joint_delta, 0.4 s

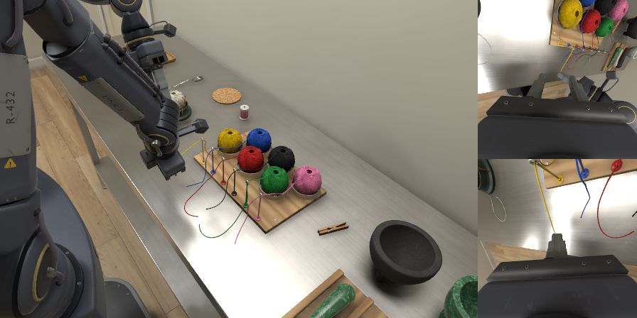R joints -53 43 -40 123 66 28 -35, 388 -5 59, 15 39 -91, -3 -92 -40, 0. L joints 22 29 37 100 -7 56 18, 452 96 179, -3 -52 -85, 6 -85 52, 48. Torso joints 505. Camera 158 -535 609, 48 55 -68, 77 -64 3

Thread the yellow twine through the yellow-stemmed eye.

R365565500578523404578500 L509391497512463592473532
